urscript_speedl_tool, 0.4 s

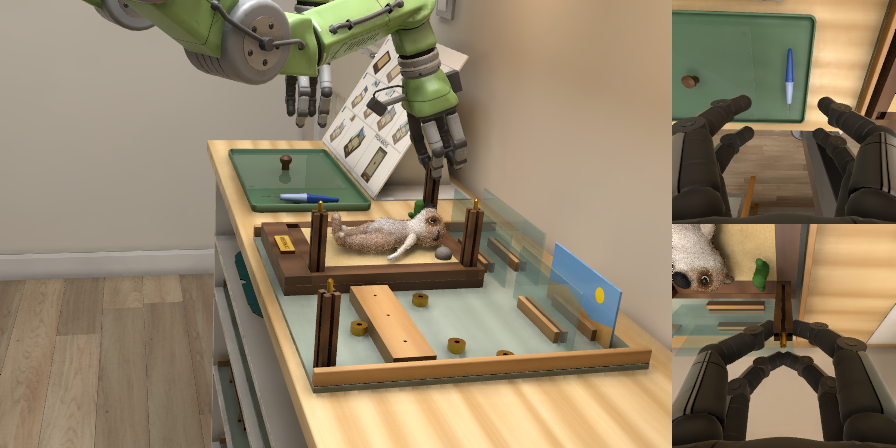R 187 324 1187, 33 94 9, -26 1 97, 10, tips 19 -13 145, 18 13 146, -18 3 145, -18 -6 146. L -30 294 1347, 0 100 -1, 24 -1 -97, 65, tips 19 41 147, 18 -40 147, -18 -40 147, -18 40 147. Base. Camera 455, 2 34 94, 100 -7 0

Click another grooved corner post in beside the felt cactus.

speedl(in_tool([0.008, 0.001, 0.024, 0.00, 0.00, 0.00]), a=5) # right
rq_move(255) # right
set_thumb([0.000, 0.000, 0.000]) # right
set_index([0.000, 0.000, 0.000]) # right
set_middle([0.000, 0.000, 0.000]) # right
set_ring([0.000, 0.000, 0.000]) # right
speedl(in_tool([0.000, 0.000, 0.000, 0.00, 0.00, 0.00]), a=5) # left
rq_move(124) # left
set_thumb([0.000, 0.000, 0.000]) # left
set_index([0.000, 0.000, 0.000]) # left
set_middle([0.000, 0.000, 0.000]) # left
set_ring([0.000, 0.000, 0.000]) # left
set_base([0.000, 0.000, 0.000])
